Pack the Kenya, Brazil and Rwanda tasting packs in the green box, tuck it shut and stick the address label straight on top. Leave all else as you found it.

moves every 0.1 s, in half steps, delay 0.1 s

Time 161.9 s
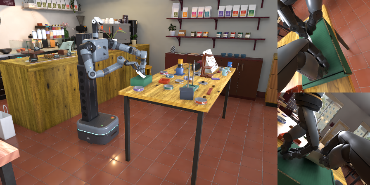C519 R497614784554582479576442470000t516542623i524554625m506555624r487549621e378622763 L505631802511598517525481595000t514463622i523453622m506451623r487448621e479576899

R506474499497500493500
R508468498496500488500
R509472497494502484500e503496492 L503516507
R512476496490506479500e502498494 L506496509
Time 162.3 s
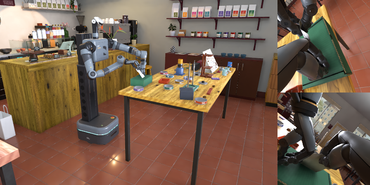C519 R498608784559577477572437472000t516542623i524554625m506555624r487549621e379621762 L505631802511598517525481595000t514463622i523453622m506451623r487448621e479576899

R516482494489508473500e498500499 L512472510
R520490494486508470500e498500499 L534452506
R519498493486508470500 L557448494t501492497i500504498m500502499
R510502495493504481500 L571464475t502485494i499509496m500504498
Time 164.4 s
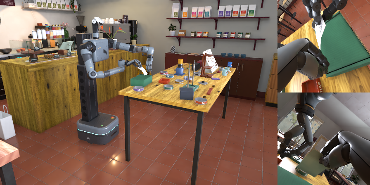C519 R503606782574557464551418476000t516542623i524554625m506555624r487549621e379621762 L523621798511598518525480595000t514460622i524449624m506449625r487448621e482570887

R500546500500502500500
R490546505
R482542510
R477542509
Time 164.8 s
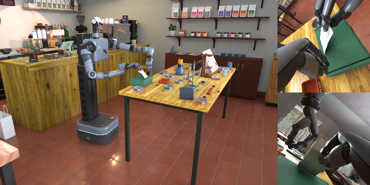C519 R501614783574557464551418475000t516542623i524554625m506555624r487549621e376622763 L523621798511598518525480595000t514460623i524449624m506449625r487448621e482570887

R479542510 L488502482
R482542510 L467506452498500496500
R488534504 L452510430497500493500
R494516501 L448510426497500493500
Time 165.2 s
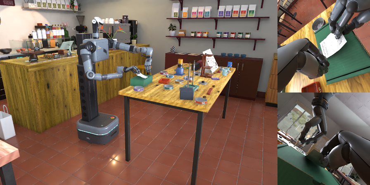C519 R497623785574557464551418475000t516542623i524554625m506555624r487549621e372623763 L517622789513598517524480595000t514460623i524449624m506449625r487448621e481571883

L455516437i500502500
L465528458
L481534478498500499500
L491532492t500498500i500502499e497508498
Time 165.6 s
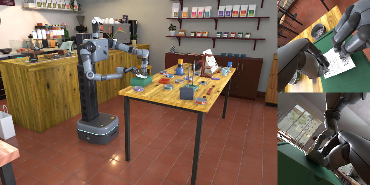C519 R497623785574557464551418475000t516542623i524554625m506555624r487549621e372623763 L509627779515598516524481595000t514460623i524450625m506449625r487448621e479574877

L498526499
L500524500
L499528502
L499536504t500497499
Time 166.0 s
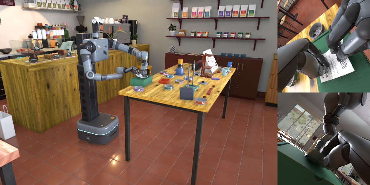C519 R497623785574557464551418475000t516542623i524554625m506555624r487549621e372623763 L509630778515598515524482595000t513461623i523454623m506449625r487448621e479575876

L501540506
Lt500496499i500496502
Ri499487495m500494498
Lt502488496i500497501m500500499
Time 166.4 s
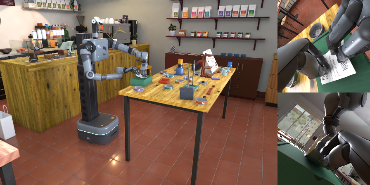C519 R497623785574557464551418475000t516542623i524554625m506555624r487549621e372623763 L509631777515598514524482595000t512463624i523457621m506451623r487448621e479575875

Lt504480493i500501500m500502499
Rt501509497i499494497m500497498 Lt505478492i500502499m500503498
R503498499t500501500i500501500m500500499
R504496498t500499500m500501500r500501500
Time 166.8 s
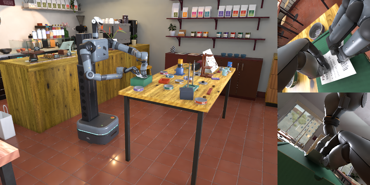C519 R497623785574557464551418475000t516541623i524554625m506555624r487549621e372623763 L509631777515598514524482595000t512461623i523457621m506451623r487448621e479575875

R506494499t500499500i500502500m500502500r500502500
R506496499t500498499i500502500m500503500r500503500 Lt506480492
R506496499t500498499i500503500m500504500r500504500
R503498499t500491499i501508500m500509500r499511500
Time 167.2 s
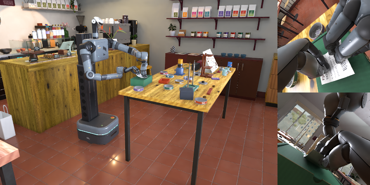C519 R498622784574557464551418475003t517537624i524556625m506557624r487551621e372623763 L509631777516598514524482595000t512460623i523457621m506451623r487448621e479575875

R496498502t500488499i501510500m500509500r499515501
R492498505t500488499m500506500r499512500 Lt507480493
R487496508t500492499e492500495
R486496510
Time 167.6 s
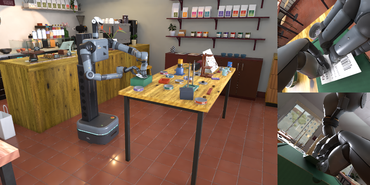C519 R496622785574556463551417476026t518523623i525566625m506566624r486565621e372623763 L508631778515598515524482595000t513460623i523456621m506450623r487448621e479575876

Rt499498499r500501500 Lt506480493
Rt499500499 L509536508502500501500
Rt498501500
Rt498502500
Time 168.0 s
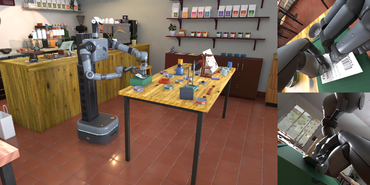C519 R495621785574556463550417476026t517523623i525566625m506566624r486566621e371623763 L508631778516598515524481595000t513459623i523456622m506450623r487448621e479575876

R499502502505500508500t498503500 L509536508
R503502499510500521500t499503500
R504502498513500528500t499503500
R504504498514498530500t499503500
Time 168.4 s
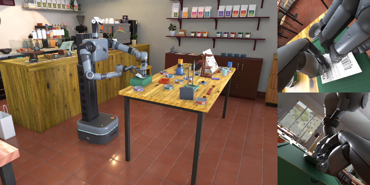C519 R495621786567566467559425471023t517527623i525566625m506566624r486566621e371624765 L508631778516598515524481595000t513459623i523456622m506450623r487448621e479575876

R506506499515498531500
R508506495515500531500t500501500
R509506497514500530500t501500500
R509506497514500530500t501499500e531496508
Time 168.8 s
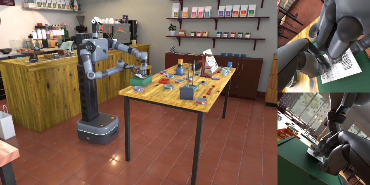C519 R495622786551582475574443465021t516528623i525566625m506566624r486566621e375624769 L508631778516598515524482595000t513459623i523456622m506450623r487448621e479575876

R509508497514500530500
R512506496515498529500e537492502
R509506497512498522500e532490495
Re517494492
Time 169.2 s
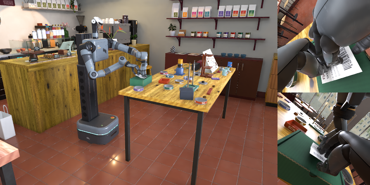C519 R495623786534593484584463461022t517527623i525566625m506566624r486566621e382623769 L508631778516598515524482595000t513459623i523456622m506450623r487448621e479575876

hold
R507504497
hold
R507504497501500503500
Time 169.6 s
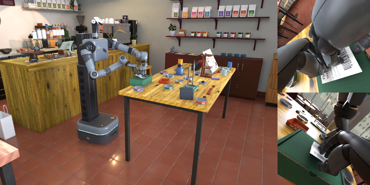C519 R495623786534593484584463461022t517527623i525566625m506566624r486566621e383623769 L508631778516598515524482595000t513459623i523456622m506450623r487448621e479576876

R502502501500500500500
R484490518495498492500
R461482537492496483500 L506532509
R444496542489496476500 L506508509
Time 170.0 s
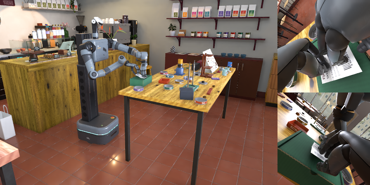C519 R490621790540590482582457463022t517527623i525566625m506566624r486566621e378624769 L508631778516598515524482595000t513459623i523456622m506450623r487448621e479575876

R436520535488496475500 L502484511
R446544527489494476500e418502480 L481474518
R462558518492494480500e434494476 L459476523
R478570512494496484500e454492482 L462502518
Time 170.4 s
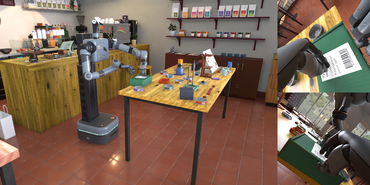C519 R479630796556579477574439471022t517527623i525566625m506566624r486566621e362625766 L503626782515598515524481595000t513458623i523454623m506448624r487448621e480575881

R492570505496496488500 L482526510
R501548498 L495538504
L499532502
R500502500500500500500 L496500502t505489496i500501500m500503499
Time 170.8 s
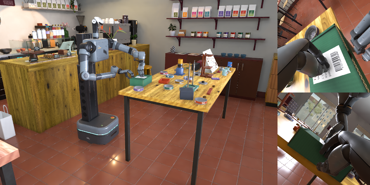C519 R479637796560576476571436473022t517527623i525566625m506566624r486566621e358624764 L502631783515598515524481595000t513458623i523455622m506449624r487448621e479577883

L491478506t506483493i500504498m500504498
L475474512t506482493m500506498
L458484520i499506497m500506497
L464508519t506482493
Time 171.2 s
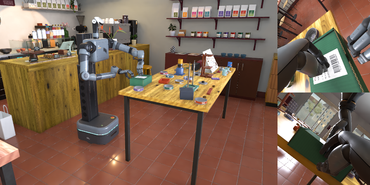C519 R479638796560577476572436473022t517527623i525566625m506566624r486566621e358624764 L497627785515598516524481595000t513457623i523453623m506448625r487448621e480577887

L483524508
L496534502
L498534499e498506503
L499524502t505489496i500502500m500503499
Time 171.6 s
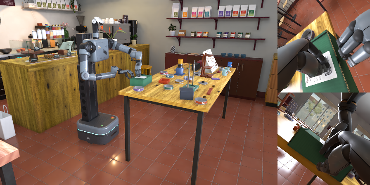C519 R479637796560576476571436473022t517527623i525566625m506566624r486566621e358624764 L494631786515598515524482595000t513458623i523455622m506449623r487448621e479578889

Lt505490497i500500501
Lt506483494i500503499m500504499
Lt506480492i500503498m500504498
Lt506482493
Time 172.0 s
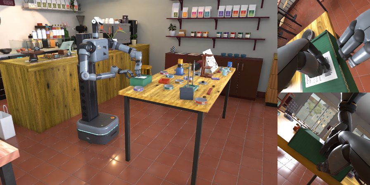C519 R479637796560576476571436473022t517527623i525566625m506566624r486566621e358624764 L494631786515598515524482595000t513460623i523456622m506450624r487448621e479578889

Lt506481493
R504502498 Lt506480492m500505498
R507502497
hold
L502522504
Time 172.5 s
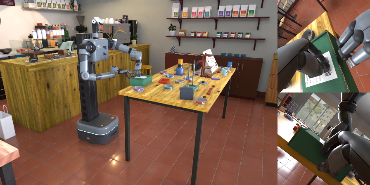C519 R479637796560576476571436473022t517527623i525566625m506566624r486566621e359624764 L494631786516598515524482595000t513459623i523456622m506450623r487448621e479578889

R502502497
hold
L502512504
L502488504
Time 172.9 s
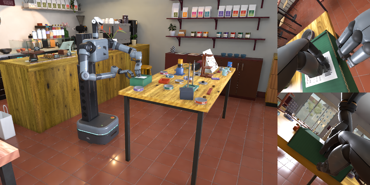C519 R479638796560576476571436473022t517527623i525566625m506566624r486566621e359624764 L494631786515598515524481595000t513458623i523455622m506449624r487448621e479578889

R508502495 L511460509t506483494i500503499m500503499r500499500
R520504492 L533436519t505497498i501493502m500495500r499491501
R529504488 L553432532t503515501i502480503m500486501r499486501
R533504486 L568436542t502524501i502477502m500483500r498482500
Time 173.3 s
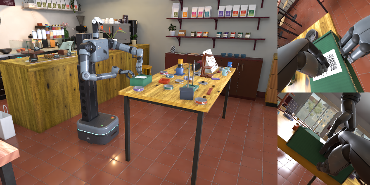C519 R483638794560576476571436473022t517527623i525566625m506565624r486566621e361624764 L500620790515598516524481595000t515459622i524448624m506444625r486441621e481573891

R533504486500502500500m500501501 L574438544t502523501m500481500r499488499
R533504483 L574440541i501487499r499490499
R533502483500502500500 L562450536500500500500t501505500r499494500
R533502483e529496495 L535472520
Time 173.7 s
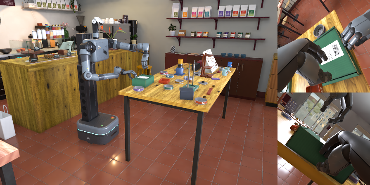C519 R491638791560576475571435472022t517527623i525566625m506566625r486566621e366624764 L517607800515598515524481595039t516481623i526426624m506425625r485426621e482566894

R519498489t500495500i500505500m500506500r500505500 Li500498500
R487486494500502500500t500490500i501510500m500513500r499511500 Lr500499500
R458466491t500490500i501510500m500515499
R444444475499502497500m500508500
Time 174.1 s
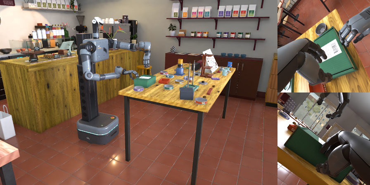C519 R487633788560576475570435471042t517518623i526576625m506579624r485576621e365624763 L517607800515598516524481595040t517481624i526425624m506425625r485425621e482566894

R441428459499504497500m500501500 L497498501
R442424450499506497500e451482465
R443424448m500498500
R445422449498504499500
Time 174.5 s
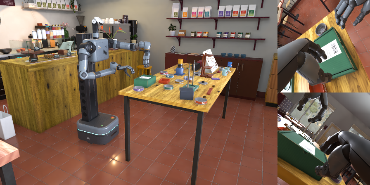C519 R474617777560575473568434469044t517517623i526577625m506578625r485577621e354620756 L517607800515598516524481595040t517481624i526425624m506425625r485425621e482566894

R451434458498504499500
R472464477498504499500
hold
hold
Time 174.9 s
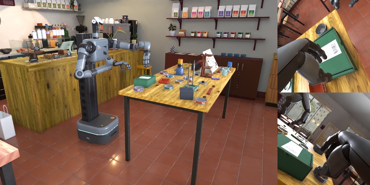C519 R469610773560574471567433469044t517517623i526577625m506577625r485577621e348618753 L517607800515598516524481595040t517481624i526425624m506425625r485425621e482566894

hold
hold
hold
R497498501
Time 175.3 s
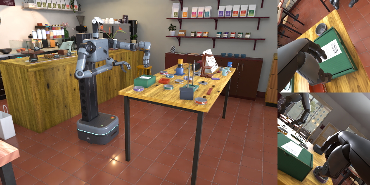C519 R469610773560574471567433469044t517517623i526577625m506577625r485577621e349618753 L517607800515598516524481595040t517481624i526425624m506425625r485425621e482566894

hold
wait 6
R499500502
hold
hold
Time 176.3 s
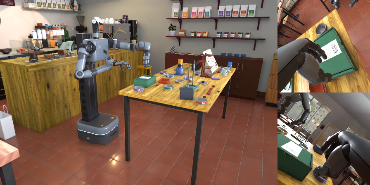C519 R469610773560574471567433469044t517517623i526577625m506577625r485577621e348618753 L517607800515598516524481595040t517481624i526425624m506425625r485425621e482566894

hold
hold
hold
hold
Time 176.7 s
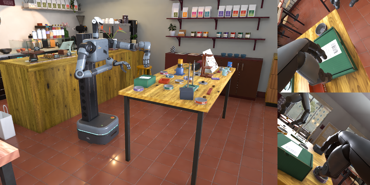C519 R469610773560574471567433469044t517517623i526577625m506577625r485577621e348618753 L517607800515598516524481595040t517481624i526425624m506425625r485425621e482566894

hold
hold
hold
hold
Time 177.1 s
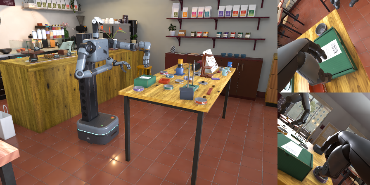C519 R469610773560574471567433469044t517517623i526577625m506577625r485577621e348618753 L517607800515598516524481595040t517481624i526425624m506425625r485425621e482566894

done
